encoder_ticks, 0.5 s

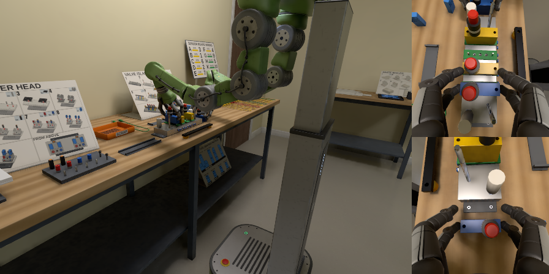R joints 14 7 40 59 155 143 120, 539 -183 39, -1 50 -86, 100 0 -1, 78, tips 19 -48 147, 18 46 147, -18 46 147, -18 -46 147. L joints -2 -1 56 56 160 137 141, 537 55 90, 0 -50 -87, -100 0 0, 61, tips 18 39 147, 18 -38 147, -18 -43 147, -18 43 147. Torso joints 730. Base. Camera -240 965 397, 50 -80 -34, -84 -55 4
2204,2126,2501,2719,3811,3677,3411,78,19,-48,147,18,46,147,-18,46,147,-18,-46,147,2024,2042,2683,2685,3868,3602,3656,61,18,39,147,18,-38,147,-18,-43,147,-18,43,147,730,0,0,2048

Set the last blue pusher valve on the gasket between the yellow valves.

2204,2124,2502,2720,3810,3678,3411,54,18,-40,147,18,32,146,-18,32,146,-18,-32,146,2024,2041,2684,2685,3867,3604,3656,61,18,39,147,18,-39,147,-18,-1,136,-18,1,136,730,0,0,2048
